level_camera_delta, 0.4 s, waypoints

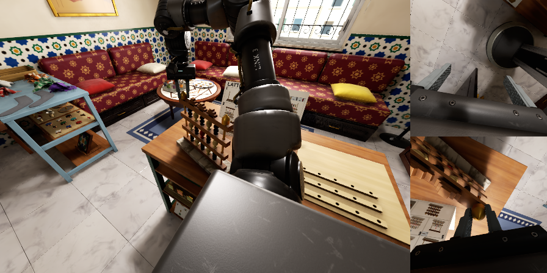R -94 274 613, 0 100 0, -100 0 -4, 27. L -329 364 -7, 0 100 0, 96 0 -27, 110. Base. Head -62 40. Camera 1339, 0 64 77, 100 0 0

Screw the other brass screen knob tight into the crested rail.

R499500501500499500515 L500500500500499500500 B500500500 E500500
